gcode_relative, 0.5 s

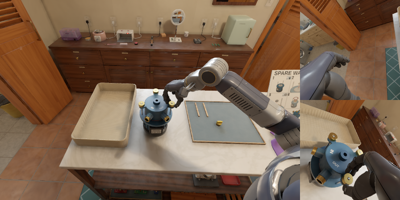R 493 -189 204, 0 0 -100, 84 54 0, 25, tips 13 26 124, 23 66 125, 7 67 124, -10 42 56, -22 42 51. L 378 441 308, 0 0 -100, -94 -35 0, 96, tips 15 12 123, 21 -106 124, 4 -106 125, -13 -107 122, -28 -104 102. Base. Head -12 45. Camera 99 -4 639, 70 -15 -70, -21 -98 1

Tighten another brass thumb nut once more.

T1 G91 G1 X-0.9 Y1.1 Z0.0 A0.0 B-0.2 C16.5 S24.2
T1 M100 (thumb) 1.9 3.2 0.0
T1 M100 (index) 0.3 -1.6 0.0
T1 M100 (middle) 0.0 -3.0 1.0
T1 M100 (ring) 0.1 -1.6 10.1
T1 M100 (little) 0.7 -3.0 9.1
